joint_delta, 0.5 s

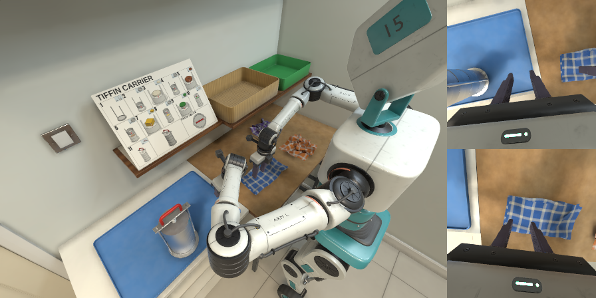R joints 96 -2 -112 89 -90 68 94, 413 65 88, 11 -1 -99, -6 -100 0, 48. L joints 111 73 -120 128 -109 65 55, 435 301 156, 34 -2 -94, -7 -100 0, 46. Torso joints 389. Base. Camera 30 641 900, 54 -49 -69, -70 -71 -5

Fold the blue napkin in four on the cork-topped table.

R469456490423500501485500 B500500500
